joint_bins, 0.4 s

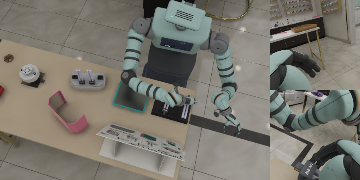R joints 86 20 -50 83 -106 89 150, 431 138 85, -47 3 -88, 6 100 0, 27, tips 13 20 104, 19 59 105, 5 59 105. L joints 36 34 1 121 34 -134 140, 571 395 75, 60 8 -79, -13 -97 -20, 40, tips 12 -13 104, 20 -66 105, 5 -66 105. Torso joints 136. Base. Camera 1088 -59 1406, -44 -8 -90, -22 97 2

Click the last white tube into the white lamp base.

129 127 127 126 128 128 128 37 128 128 128 128 128 128 128 128 128 127 129 129 128 129 130 128 127 128 128 128 128 128 128 128 128 128 128 105 68 121
